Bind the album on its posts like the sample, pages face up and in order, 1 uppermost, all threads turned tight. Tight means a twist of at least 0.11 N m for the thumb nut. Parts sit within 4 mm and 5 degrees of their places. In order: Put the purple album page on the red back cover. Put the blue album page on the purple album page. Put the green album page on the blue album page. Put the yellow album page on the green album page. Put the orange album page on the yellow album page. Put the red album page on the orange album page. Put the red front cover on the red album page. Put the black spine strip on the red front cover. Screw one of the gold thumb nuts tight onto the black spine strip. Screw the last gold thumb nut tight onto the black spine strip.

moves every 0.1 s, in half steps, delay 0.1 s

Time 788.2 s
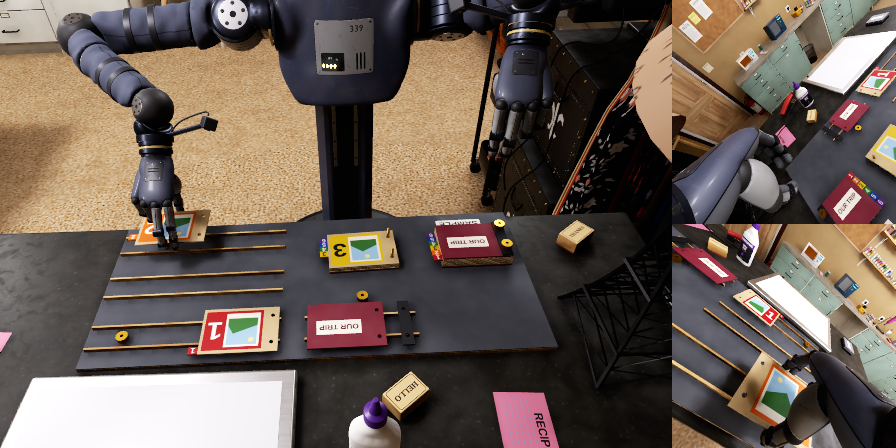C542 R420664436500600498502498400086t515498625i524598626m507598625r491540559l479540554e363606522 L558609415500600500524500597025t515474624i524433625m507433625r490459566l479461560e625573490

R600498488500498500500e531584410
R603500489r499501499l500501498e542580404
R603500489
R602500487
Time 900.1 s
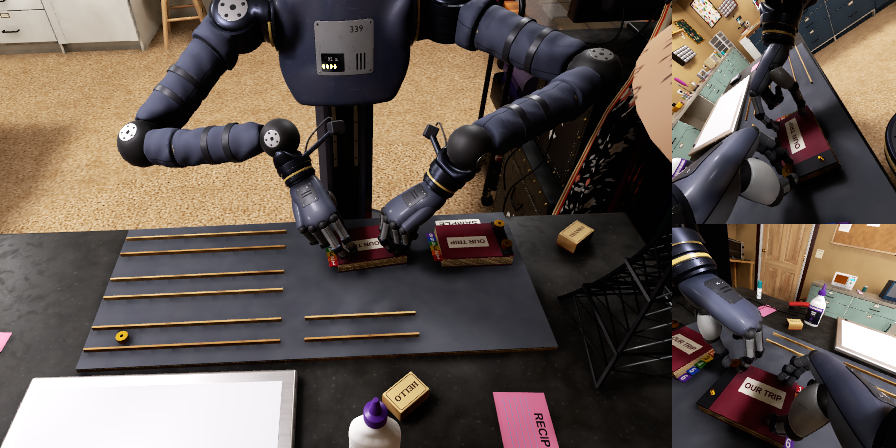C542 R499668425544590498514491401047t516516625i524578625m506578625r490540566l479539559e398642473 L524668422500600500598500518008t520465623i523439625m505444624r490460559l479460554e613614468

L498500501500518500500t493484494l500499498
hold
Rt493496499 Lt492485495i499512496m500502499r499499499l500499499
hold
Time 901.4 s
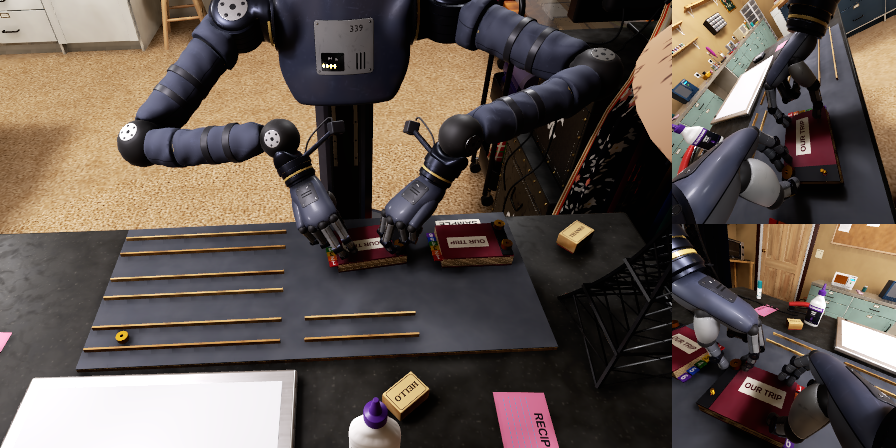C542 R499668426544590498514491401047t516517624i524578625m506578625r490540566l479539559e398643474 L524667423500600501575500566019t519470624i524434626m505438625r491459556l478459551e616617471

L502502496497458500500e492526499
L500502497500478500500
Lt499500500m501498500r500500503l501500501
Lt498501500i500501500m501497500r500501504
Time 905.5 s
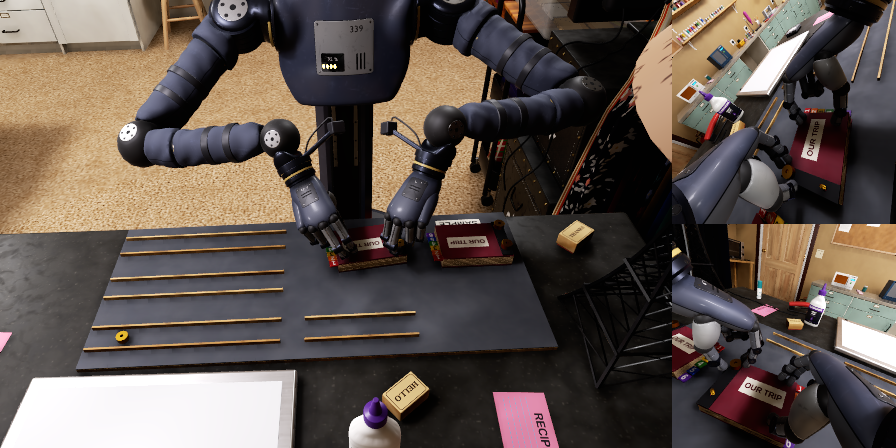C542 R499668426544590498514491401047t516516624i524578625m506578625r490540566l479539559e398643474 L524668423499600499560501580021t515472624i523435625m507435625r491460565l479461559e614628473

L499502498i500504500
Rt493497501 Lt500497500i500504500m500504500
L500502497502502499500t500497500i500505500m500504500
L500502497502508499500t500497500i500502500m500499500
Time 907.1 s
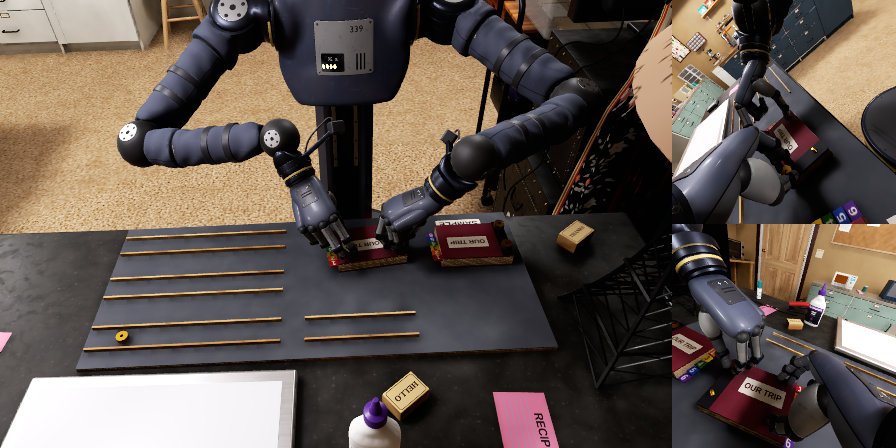C542 R499668426544590498514491401047t516516624i524578625m506578625r490540566l479539559e398643474 L524668423499600500600501500005t523462622i524442625m505442624r490459558l479460552e610626469

Lm500515492r499499499l500499499
Lt489472485i496514494l500499499
Lt488473486i496513494m500514493r500499499
L500498497t487474487m500513494r500498499
Rt492497501
L500498497t487475487
Lt486475488i497512495m501514493
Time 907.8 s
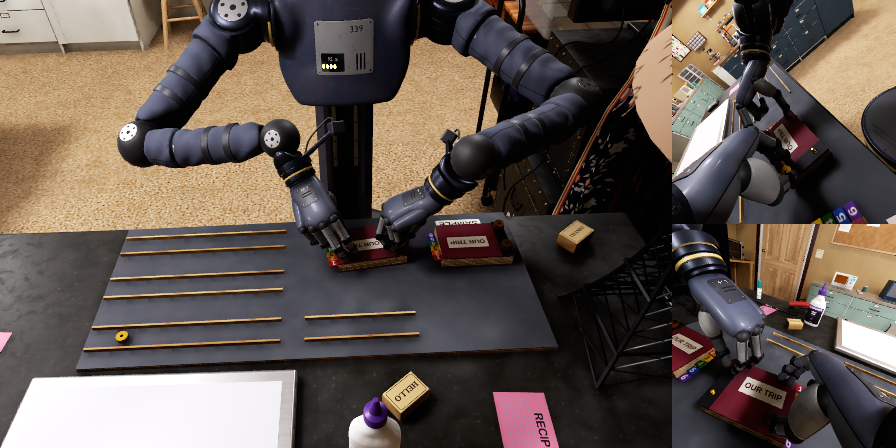C542 R499668426544590498514491401047t516516624i524578625m506578625r490540566l479539559e398643474 L524668423500600500600500500005t522462623i524443624m505441624r490457556l478458551e610626469

hold
Lt491480491i498510496m500511495
Lt496491497i499504499m499505498
L500498497502494499500t501499499i500499500m499501500
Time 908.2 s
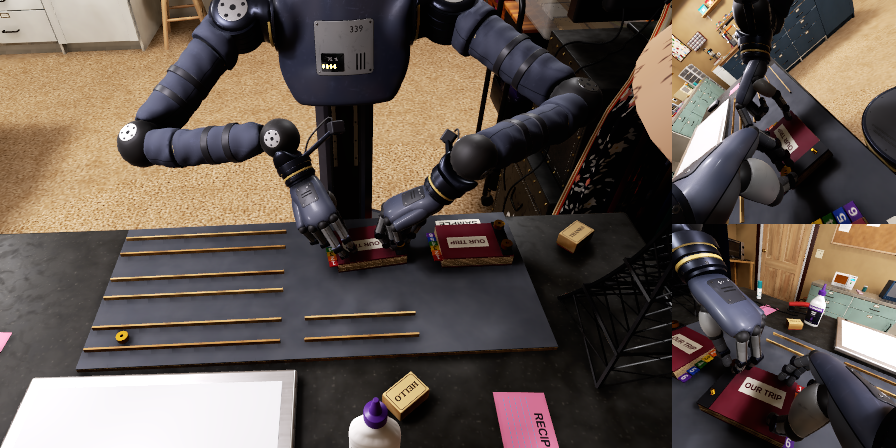C542 R499668426544590498514491401046t516517625i524578625m506578625r490540566l479539559e398643474 L524668423500600500600500500007t520464623i524443624m507440625r490457556l478458551e610626469

L500498497502464499500t501501500i500498500m500499500
L500498497500432500500t501502500i500497500m500498500
Rt492496500 L502500499500418500500t500503499i500496499m499497499e528502526
L500502500500414500500m499498499e509536523
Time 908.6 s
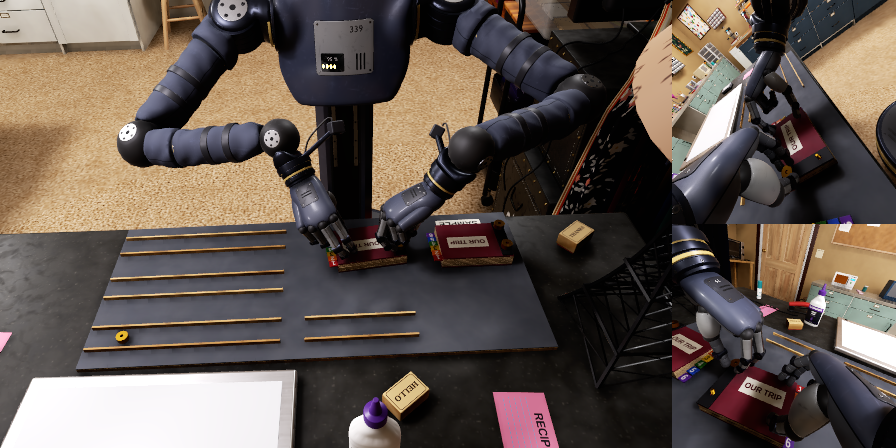C542 R499668426544590498514491401046t516517625i524578625m506578625r490540566l479539559e398643474 L524667423500600500594500534013t522466623i524439625m505437625r490457556l478458551e614626473

Rt493495500 L499502498500414500500i500498500m499498499e487562516
L499502496501434502500t500501500i500500501m500499500
L499504496500462500500t498502501i500500501m501500500r500501502l500501501e487526500
L500504497500484500500t496503502i500499501m501500501r500504504l501503503
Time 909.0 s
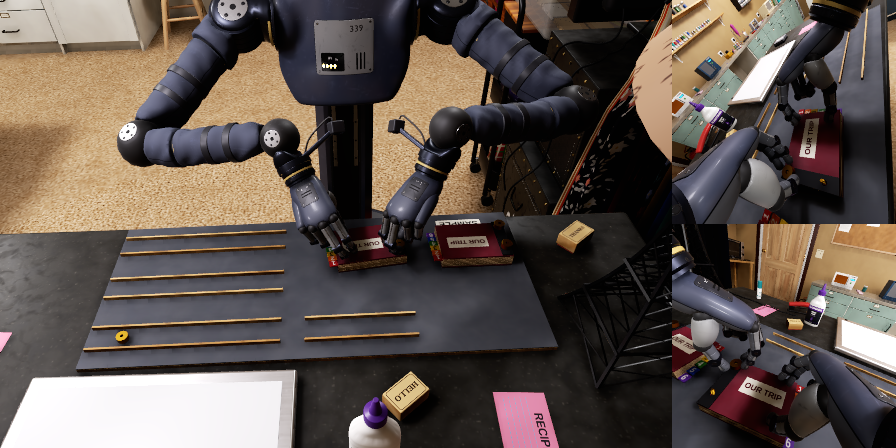C542 R499668426544590498514491401047t516516625i524578625m506578625r490540566l479539559e398642474 L524667423499600500565500576017t522468622i524436625m504435624r490457556l478458551e612634475

L499502498500494500500t495503501r500502506l501502505
L502504499t496502501m501499500r500501504l501501503
Li499499500m501499500r500500502l500500502
Lr500500502l500500503
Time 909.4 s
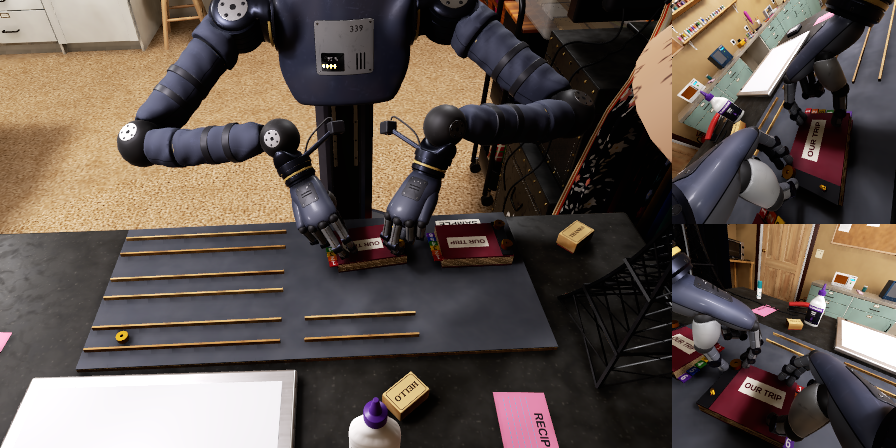C542 R499668426544590498514491401047t516516625i524578625m506578625r490540566l479539559e398642474 L524667423499600499559501581021t517471624i524436626m505435625r490459561l479461555e611636475

Rt492495499 Lt499501500
Lr500500502l500499503
Lr500500502l500500502
L500502497r500500502
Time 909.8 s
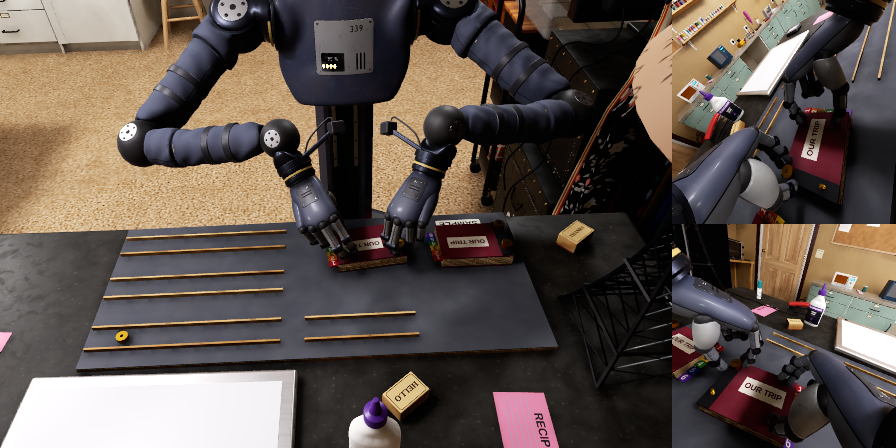C542 R499668426544590498514491401047t516516624i524578625m506578625r490540566l479539559e398643474 L524668423500600499559501581023t515472624i523435625m506434625r490460564l478460558e611636475

Lr500500502
Ll501500501
hold
R497512500t497506501i500491500m500491500 Lt500501500i500498500m500498500
R496494498500502503500t499503501i500498500m500498500
R477482488504512505500t500517498i499491499m500492498r500500498l500500498 L500494500
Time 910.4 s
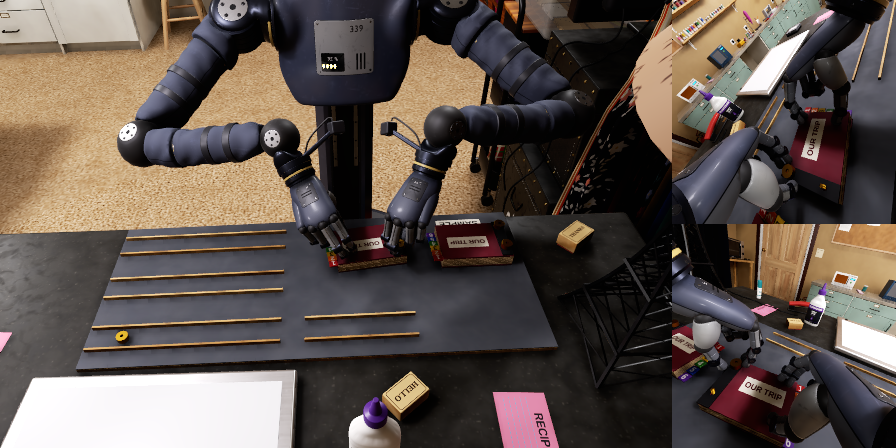C542 R499668426543590499513492401041t516518624i524574626m506574626r490540566l479539559e398642474 L524668423500600500559501580024t515473624i523434625m506433625r490460566l479461560e611636475

R448478473510526505500t503534490i498484496m500485495r500500497l501500497 L500476500
R422484464515538508500t505542482i498477493m499478491 L500456500
R410494459518544511500t499493502i501501501m500501502r500500502l500500502 L498444501
R407500456519548513500t498478508i501509504m500508505r500500502l500500502e485474497 L498438501
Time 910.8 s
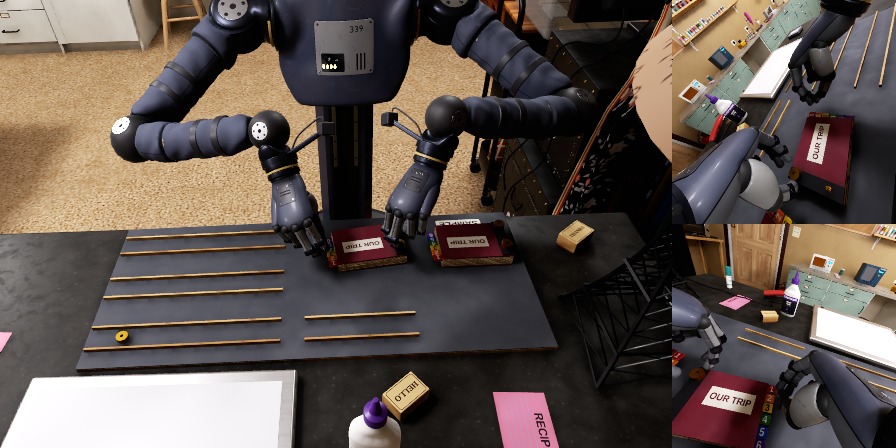C542 R483665418537593498487503401000t517550616i523559622m505557620r490540564l479539557e395638473 L524659423500600500559501581026t515473624i523433625m506432625r490460566l479461560e611632473

R406502454519548513500i501508503r500500502 L500436500
R406500454516548513500r500500501l500500501 L500436500
R407500456516548513500 L500434500
R407500456513550512500 L511442491
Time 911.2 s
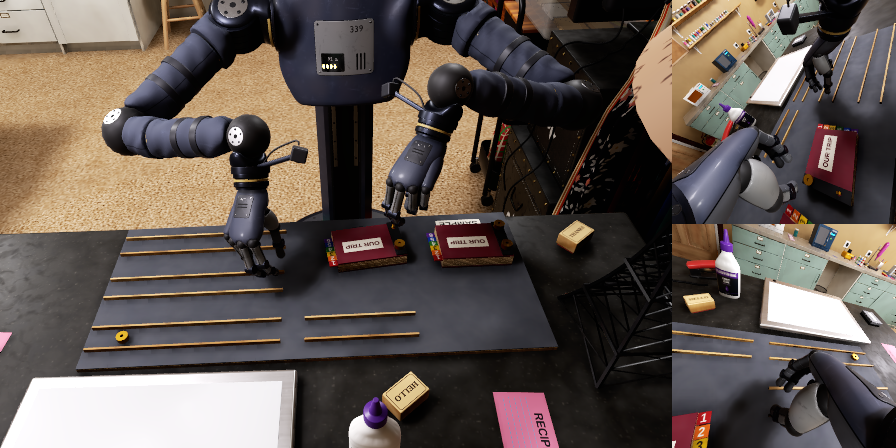C542 R464665409529596498456512411025t515527624i524567625m506567626r490540566l479539559e393634473 L524647423500600499559501580026t515473624i523433625m506432625r490460566l479461560e610627470

R407502456513550512500 L532456478
R409500454512550514500e507480484 L554476465
R409500454512550514500e510478481 L570496453
R406500454509550513500 L576510451
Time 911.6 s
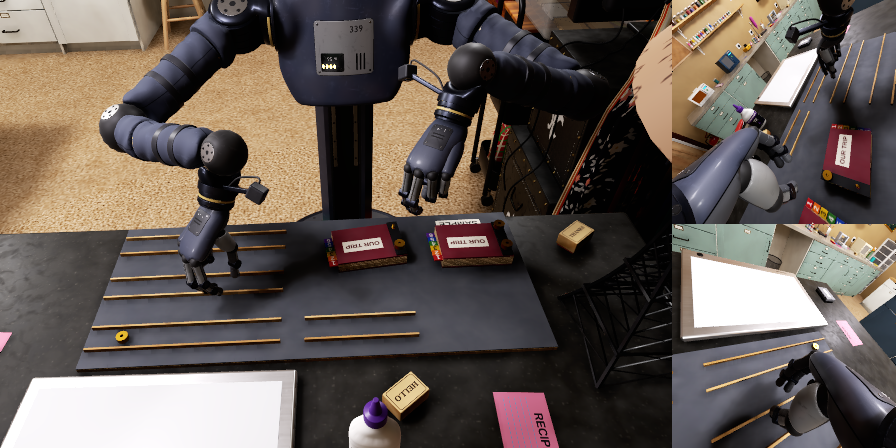C542 R441665398518598499422514440026t515526624i524567625m506567626r490540566l479539560e395630469 L535639416500600500559500580026t515473624i523433625m506432625r490460566l479461560e614622471

R407502456507550515500 L573514453
R407502456506550513500 L560510462
R406502454506550513500 L540506474
R408502457503548513500 L523504483
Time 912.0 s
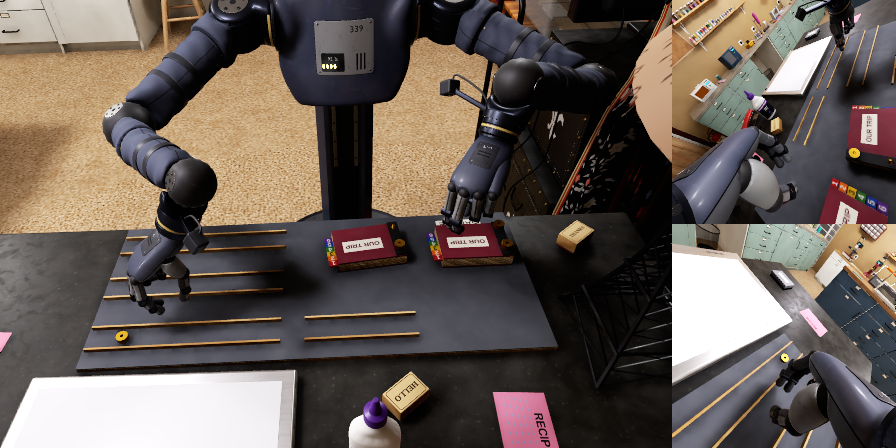C542 R419665388508600500404508475026t515526624i524567625m506567626r490540566l479539560e400627464 L548641407499600500559501580026t515473624i523433625m506432625r490460566l479461560e619622476

R417504461500544513500
R434510469501534510500
R462518480501522507500
R484518490500510506500
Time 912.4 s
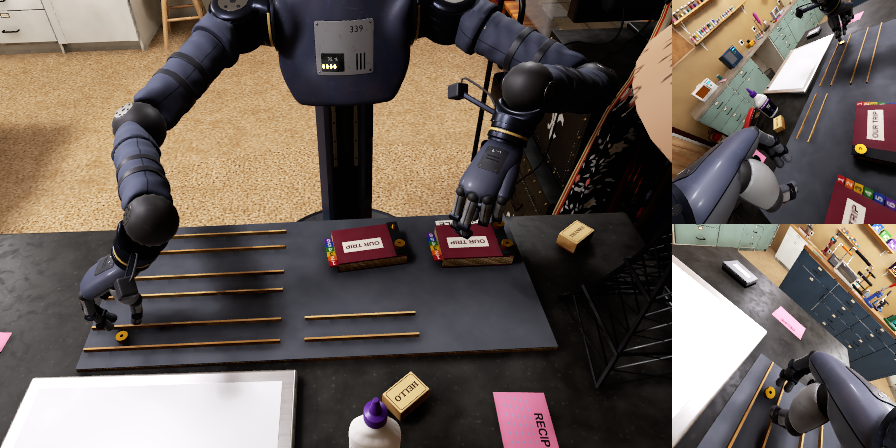C542 R405668381501600501400501501026t515526624i524567625m506567626r490540566l479539560e407624458 L549641406500600500559501580026t515473624i523433625m506432625r490460566l479461560e619622476

R495510497
hold
hold
hold
hold
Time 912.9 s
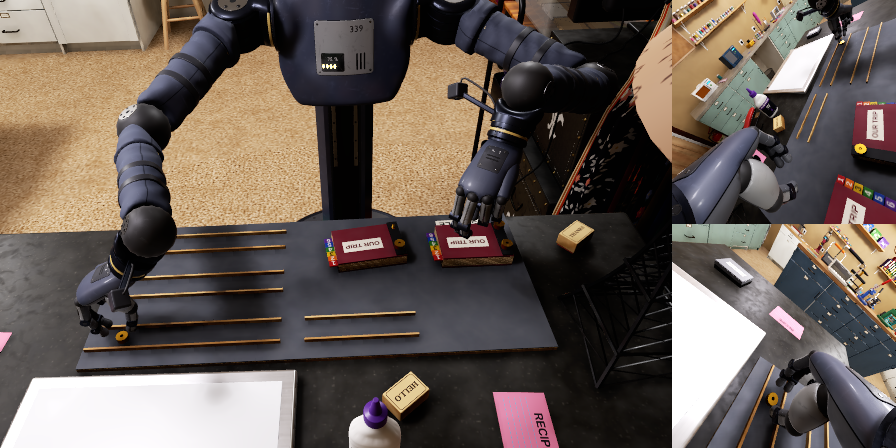C542 R404669381500600500400500502026t515526624i524567625m506567626r490540566l479539560e408625458 L549641406500600500559500580026t515473624i523433625m506432625r490460566l479461560e619622476

R499500498
R499500498500502500500
hold
hold
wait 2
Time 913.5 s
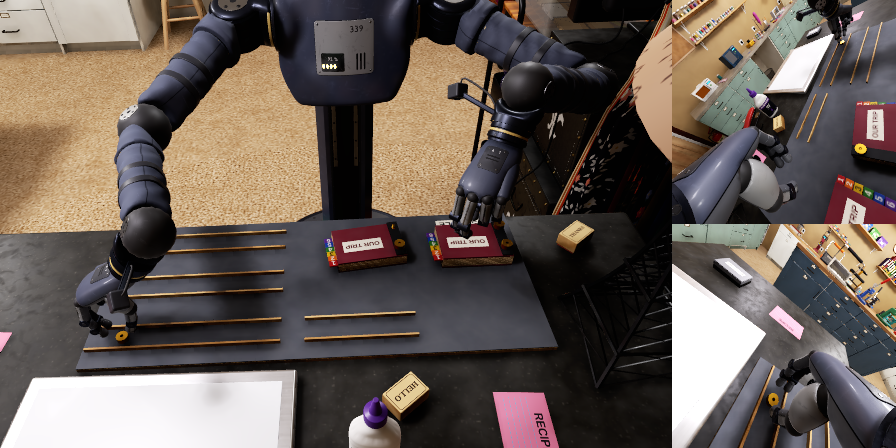C542 R404669380500600500400500503026t515526624i524567625m506567626r490540566l479539560e408625458 L549641406500600500559500580026t515473624i523433625m506432625r490460566l479461560e619622476

L501498502
L500498503
hold
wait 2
R501502502500494500500e490494503
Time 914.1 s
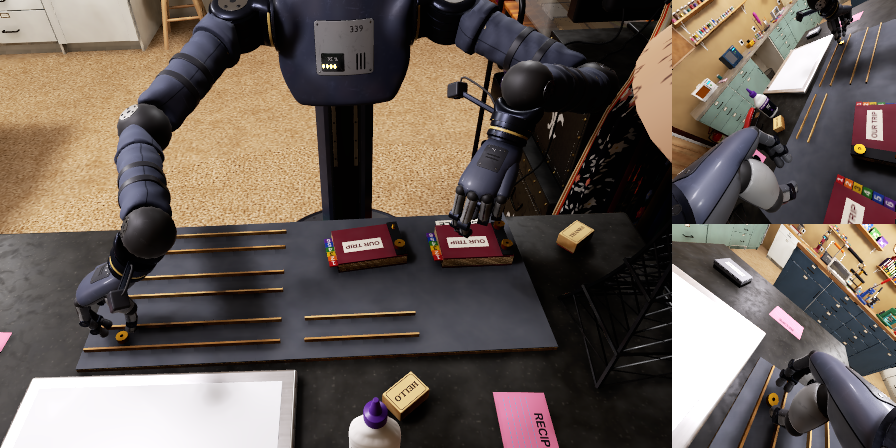C542 R404669380500600500400500503026t515526624i524567625m506567626r490540566l479539560e408625458 L549641407500600500559500580026t515473624i523433625m506432625r490460566l479461560e619622476

R503508503500490500500e485498507
R501514504500492500500
R501522502500492500500
R500524500
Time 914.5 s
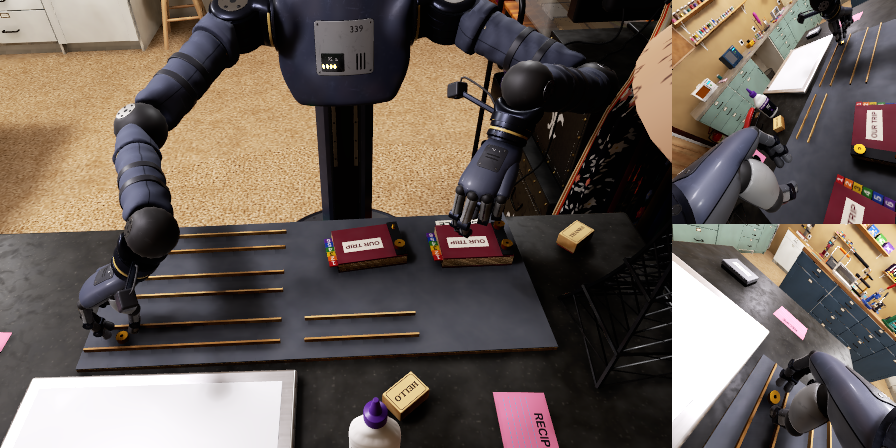C542 R404671381500600500400500497026t515526624i524567625m506567626r490540566l479539560e406625459 L549641407500600500559500580026t515473624i523433625m506432625r490460566l479461560e619622476

R500522500
R500514500
R501506502
hold
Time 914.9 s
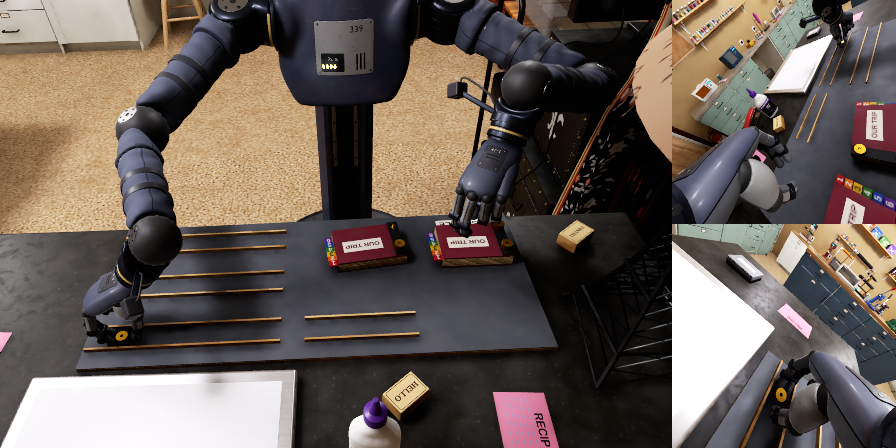C542 R404675381500600500400500495026t515526624i524567625m506567626r490540566l479539560e406627460 L549641407500600500559501580026t515473624i523433625m506432625r490460566l479461560e619622476

R500502500
Rm501500500
hold
Rt499504500i500496500m500495500
Rt500505500i500495500
Rm500494500
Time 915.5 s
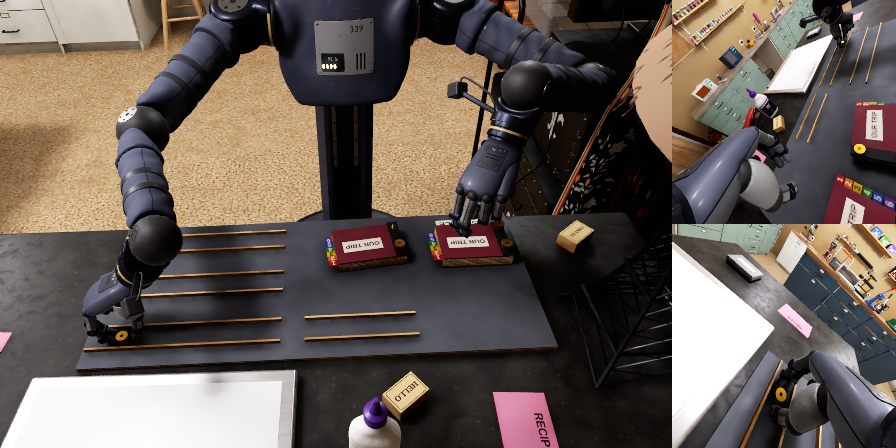C542 R405675381500600500400500495022t515527625i524564625m506564626r490540566l479539560e406627460 L549641407500600500559501580026t515473624i523433625m506432625r490460566l479461560e619622476

Rt500506500i500496500
Rt501509498i499496499m500496498
Rt502526491i498488496m499488495r500500498l500501498
Rt503530488i498486495m499486494r500500497l501500497
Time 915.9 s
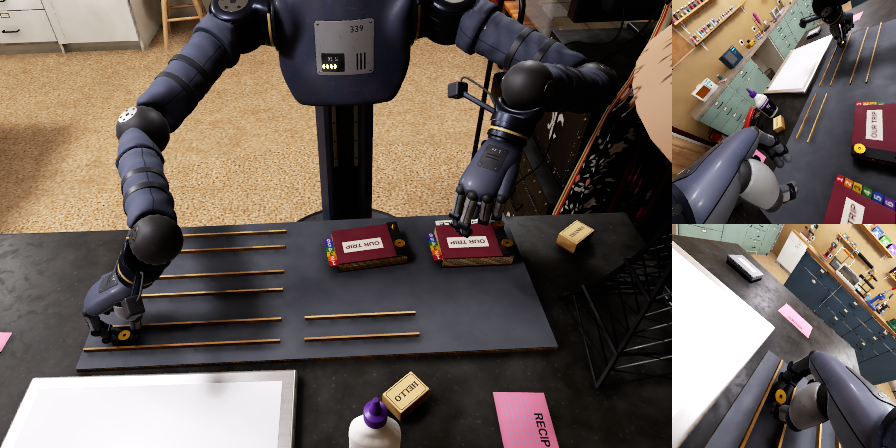C542 R405675381500600500400500495014t515532625i523561625m506560625r490540566l479539560e406627460 L549641407500600500559501581026t515473624i523433625m506432625r490460566l479461560e619622476

Rt501520493i499490497m499490496l501501497
Ri498490497r500500497l501501497
Rt501516494i498491497m500492496r500500497
R500500500t500512496i498494498m500495498l500500498
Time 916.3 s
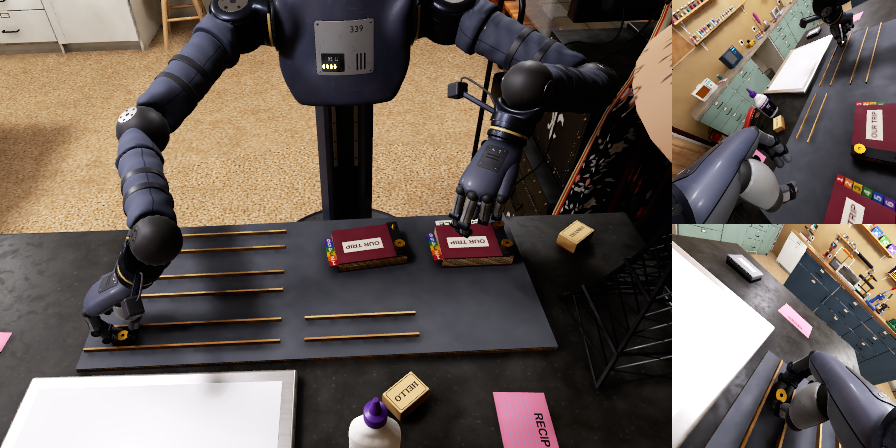C542 R405675381500600500400500495010t516534624i524559625m505558625r490540562l479540556e406627460 L549641407500600500559501580026t515473624i523433625m506432625r490460566l479461560e619622476

R500484500t499504499i499498499m501498499r500500497l500500498
R500466500l500500498
R500452500t500506498i499496499m500497499r500501497l500501498
R503446503500498500500t500509497m500496498l500501498
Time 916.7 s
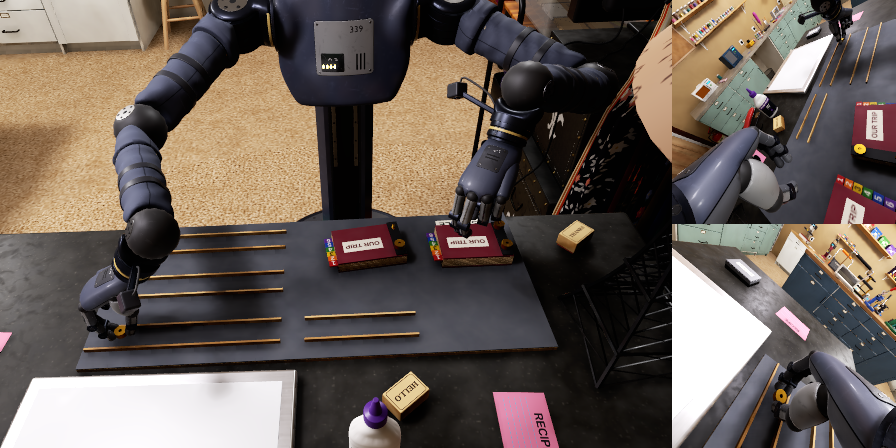C542 R404671381500600500400500495012t515532624i523560625m506559625r491540559l479540553e406626459 L549641407500600500559500580026t515473624i523433625m506432625r490460566l479461560e619622476

R518444509500488500500t500510497i499495498m500495498
R535450517500474500500t500511497i499494498m500494498r499501499l500501499
R556468526500458500500t501512497i499493498r499501499l500501499
R574484534502446499500t501514496i499493498m499493497e464500525
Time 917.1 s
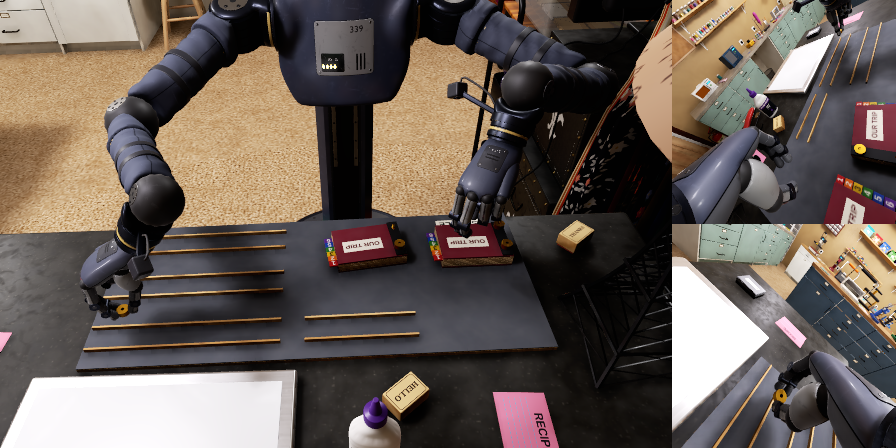C542 R410659383500600500402500481012t515533624i523560625m506559625r490541557l478542552e402622461 L549641407500600500559500580026t515473624i523433625m506432625r490460566l479461560e619622476

R582496538502440499500r500501499
R583498539500436500500t500511496i499495498m500495497
R586502540502436499500t500509497m500496498r500501499
R586502540502436499500t500507498
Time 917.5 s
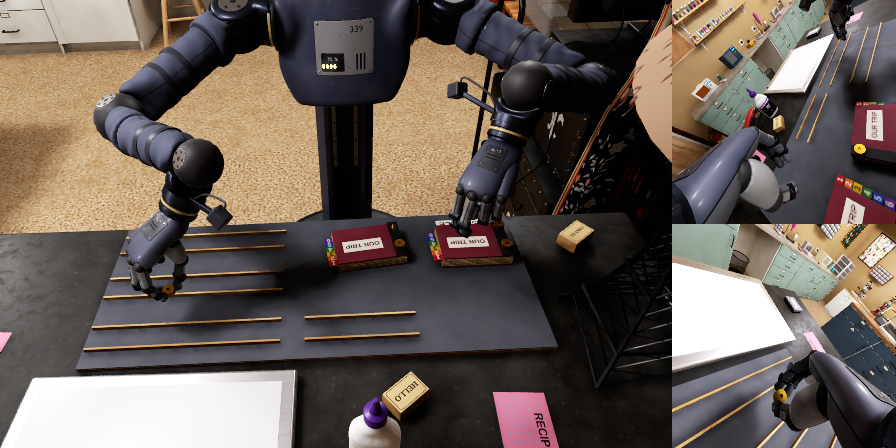C542 R430658393500600500425500434011t515533624i524560625m506559625r490542556l478542551e394624467 L549641407500600500559500580026t515473624i523433625m506432625r490460566l479461560e619622476

R586500540502436499500t500509497m500495498
R583500539502438499500t501513496i499494498m500494497e488500510
R583500539500438500500t501514496i499493498e491498508
R585498538499438498500t501515495m500493497e495500504
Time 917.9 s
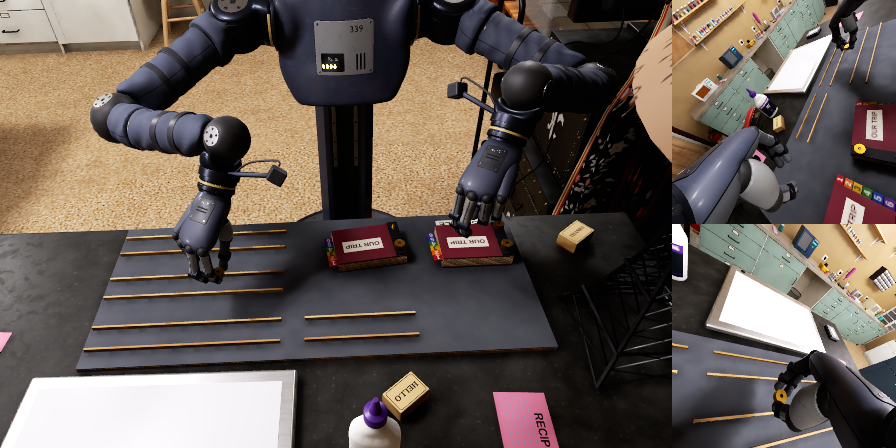C542 R447658401499600500458500409011t515533624i524559625m506559625r490543556l478542551e392625469 L549641407500600500559500580026t515473624i523433625m506432625r490460566l479461560e619622476

R585500538502438499500
R583500539502436499500t501514496
R586500540500436497500t501513496
R585500541500438497500t501512497
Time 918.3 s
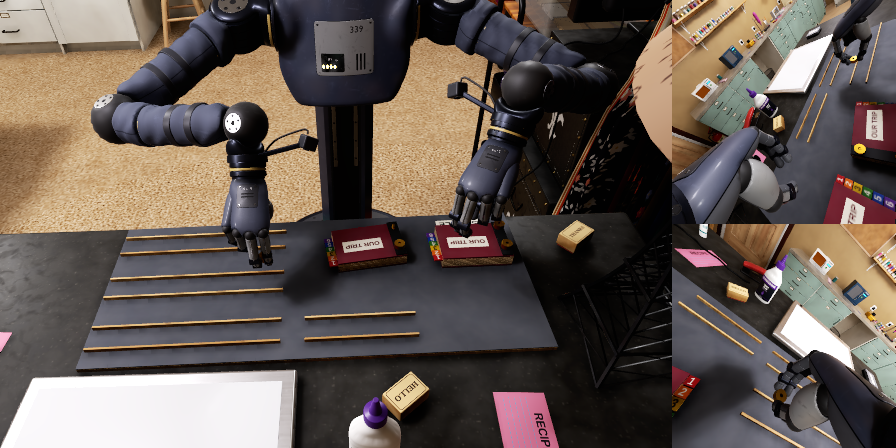C542 R466658409499600500506500400011t515534624i524559625m506559625r490543556l478542551e392625469 L549641407500600500559500580026t515473624i523433625m506432625r490460566l479461560e619622476

R583500539500438500500t500511497i498494498m500494498
R585500538500436500500t500510497m500495498
R585498538502436499500t500509497i499495498e526496478
R585498538502438499500t500508498i500496499m500496499
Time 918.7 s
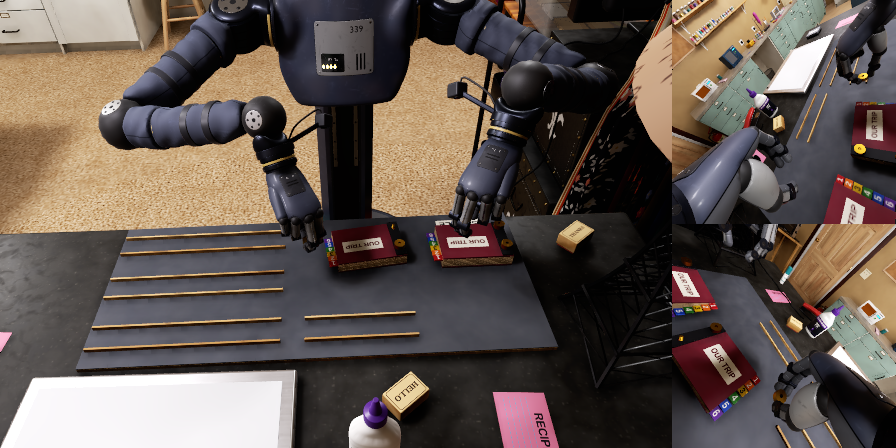C542 R485658418499600500552501415011t515533624i523559625m506559625r490543556l478542551e396626466 L549641407500600500559500580026t515473624i523433625m506432625r490460566l479461560e619622476

R585500538500438500500t500507498m500497499
R583500539500438500500
R583500539500438497500
R583500539500438497500t501506499i499497499
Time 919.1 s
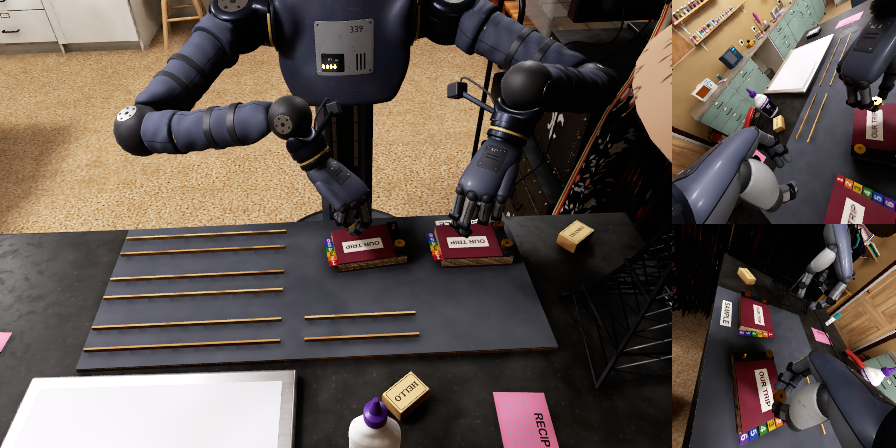C542 R503658427499600500585501448012t515533624i524559625m506559625r490543556l478542551e405626460 L549641407500600500559500580026t515473624i523433625m506432625r490460566l479461560e619622476

R578500536500442500500t501505499m500497499r500500501l500499501
R568500531500448500500r500500502
R548506522500464500500t500504499i499498499m500498499l501499502
R527510514499478498500t500503499r500499502l501499502
